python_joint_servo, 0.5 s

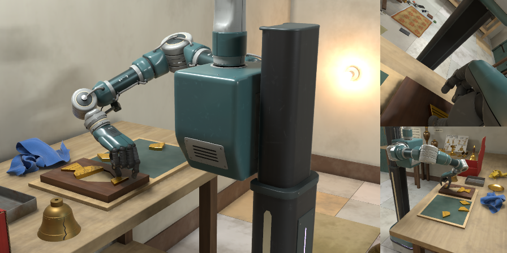R joints 99 16 -115 90 -41 89 59, 379 10 56, -14 -1 -99, -99 -6 14, 26, tips 16 19 125, 15 75 125, 7 44 74, -10 40 66, -21 39 60. Torso joints 574. Base. Camera -559 895 571, 60 -75 -29, -78 -63 -1
arm.servo_j([1.721, 0.274, -2.007, 1.578, -0.710, 1.549, 1.026])
arm.gripper.move(0.026)
arm.move_thumb(0.016, 0.019, 0.125)
arm.move_index(0.015, 0.075, 0.125)
arm.move_middle(0.007, 0.044, 0.074)
arm.move_ring(-0.010, 0.040, 0.066)
arm.move_little(-0.021, 0.039, 0.060)
torso.move(0.574)
base.move(0.000, 0.000, 0.000)

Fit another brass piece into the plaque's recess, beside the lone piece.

arm.servo_j([1.739, 0.295, -2.000, 1.580, -0.703, 1.574, 1.019])
arm.gripper.move(0.025)
arm.move_thumb(0.015, 0.020, 0.124)
arm.move_index(0.015, 0.074, 0.125)
arm.move_little(-0.022, 0.039, 0.060)
